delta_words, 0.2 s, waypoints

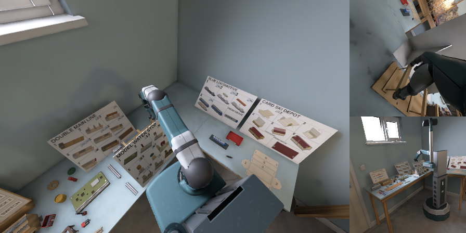R -168 784 566, -19 96 -21, 76 1 -65, 60, tips 16 -3 124, 15 99 125, 6 45 63. Base. Camera 858, 0 78 62, 100 0 0

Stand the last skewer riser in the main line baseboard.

R right 0 tipaway 0 close 1t501499500i500501500m500500500 B500500500
